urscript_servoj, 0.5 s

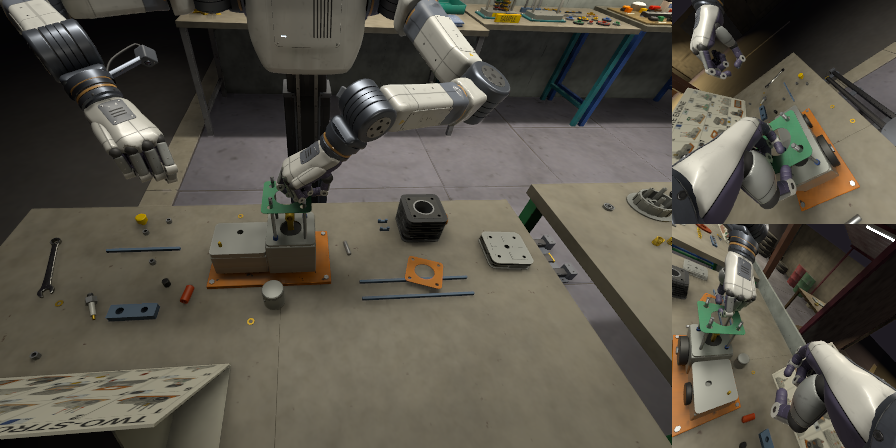R joints 80 72 -83 111 93 -42 -9, 542 -255 273, 13 12 -98, 70 69 18, 10, tips 18 30 106, 18 65 108, 6 44 74, -10 40 66, -22 39 59. L joints 66 24 -69 91 87 -70 -27, 509 -19 198, -7 3 -100, -4 100 3, 10, tips 16 -29 107, 18 -63 108, 6 -45 62, -11 -43 55, -22 -42 50. Torso joints 730. Base. Camera 992 -19 626, -69 10 -72, 9 99 5
servoj([1.4017, 1.2617, -1.4452, 1.9286, 1.6278, -0.7404, -0.1642]) # right
rq_move(229) # right
set_thumb([0.018, 0.030, 0.106]) # right
set_index([0.018, 0.065, 0.108]) # right
set_middle([0.006, 0.044, 0.074]) # right
set_ring([-0.010, 0.040, 0.066]) # right
set_little([-0.022, 0.039, 0.059]) # right
servoj([1.1502, 0.4276, -1.2120, 1.5902, 1.5246, -1.2161, -0.4777]) # left
rq_move(230) # left
set_thumb([0.016, -0.029, 0.107]) # left
set_index([0.018, -0.063, 0.108]) # left
set_middle([0.006, -0.045, 0.062]) # left
set_ring([-0.011, -0.043, 0.055]) # left
set_little([-0.022, -0.042, 0.050]) # left
set_torso([0.730])
set_base([0.000, 0.000, 0.0000])

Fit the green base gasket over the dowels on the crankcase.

servoj([1.4023, 1.2591, -1.4451, 1.9258, 1.6282, -0.7418, -0.1643]) # right
rq_move(230) # right
set_index([0.018, 0.064, 0.108]) # right
set_little([-0.022, 0.040, 0.059]) # right
servoj([1.1459, 0.4287, -1.2132, 1.5814, 1.5284, -1.2178, -0.4807]) # left
rq_move(200) # left
set_thumb([0.016, -0.023, 0.108]) # left
set_index([0.017, -0.072, 0.108]) # left
set_middle([0.006, -0.044, 0.068]) # left
set_ring([-0.010, -0.040, 0.060]) # left
set_little([-0.022, -0.041, 0.054]) # left
set_base([0.000, 0.000, 0.0001])
